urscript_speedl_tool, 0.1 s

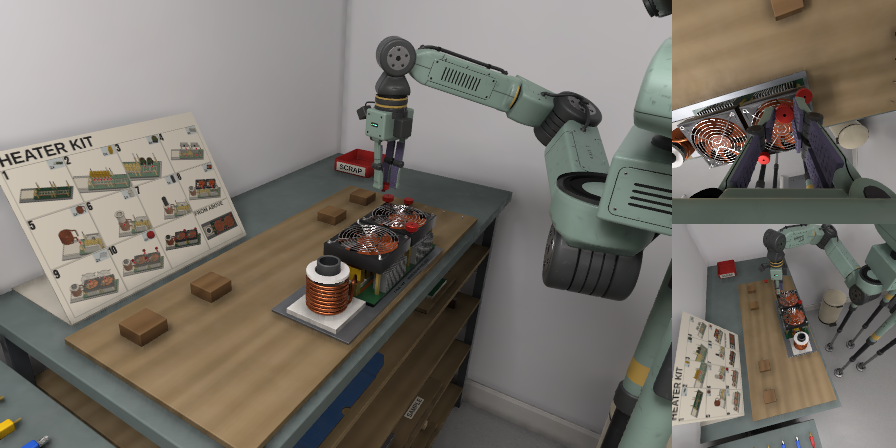R 115 346 968, 0 100 0, 76 0 65, 22. Base. Camera 514, 2 42 91, 100 -4 0

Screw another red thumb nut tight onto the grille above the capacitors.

speedl(in_tool([-0.009, -0.171, 0.002, 0.01, 0.01, -1.41]), a=5)
rq_move(227)
set_base([0.000, 0.000, 0.00])
